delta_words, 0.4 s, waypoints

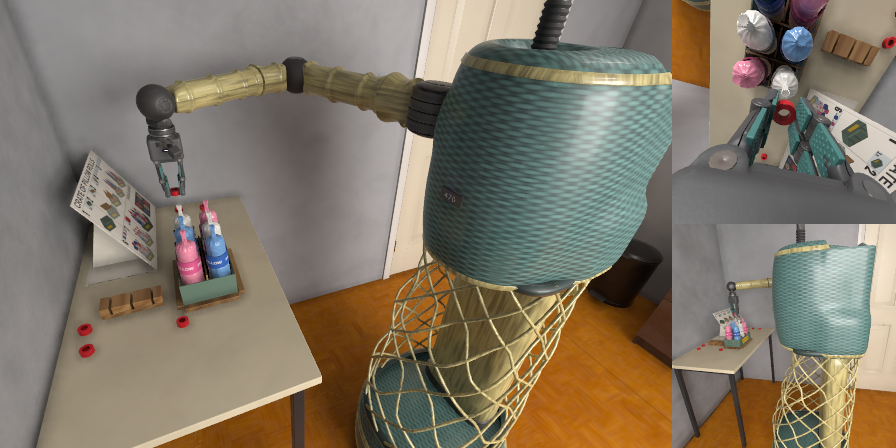R -435 458 883, -1 100 -1, -91 -1 -41, 25. Base. Camera 737, 3 54 84, 100 -5 0

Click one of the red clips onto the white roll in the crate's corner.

R right 8 down 29 near 12 close 10 B500500500
